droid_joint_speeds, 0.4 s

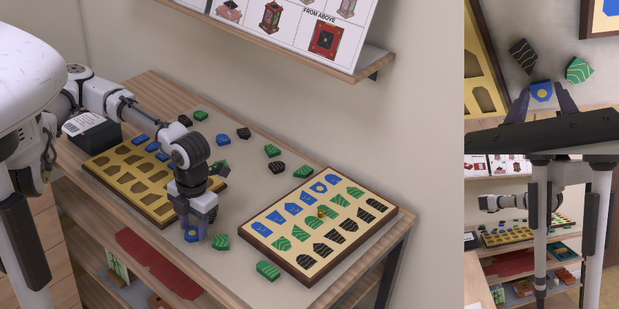R joints -35 84 99 136 -79 -88 86, 513 -180 832, -1 0 -100, -13 -99 0, 46. Torso joints 639. Base. Camera -192 -720 1722, 68 42 -61, 53 -85 1

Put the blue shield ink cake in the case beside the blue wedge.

[0.00, -0.01, 0.01, -0.01, 0.01, 0.01, 0.01, 0.72, -0.001, 0.000, 0.000, 0.000]
